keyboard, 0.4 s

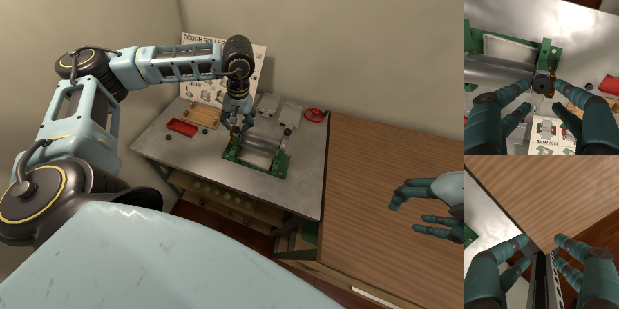R 384 343 81, 0 100 0, 52 0 -86, 32, tips 19 -24 131, 19 24 131, -19 24 131, -19 -25 131. L 18 381 380, 2 99 12, -98 0 18, 29, tips 18 23 131, 19 -23 131, -19 -22 131, -19 23 131. Base. Head 29 56. Camera 557, 0 83 56, 100 0 0

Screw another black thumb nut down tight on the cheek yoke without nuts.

R> x1 L> d1 f1 w1 e3 x13 thumb 0 -7 0 index 0 6 0 middle 0 6 0 ring 0 -5 0
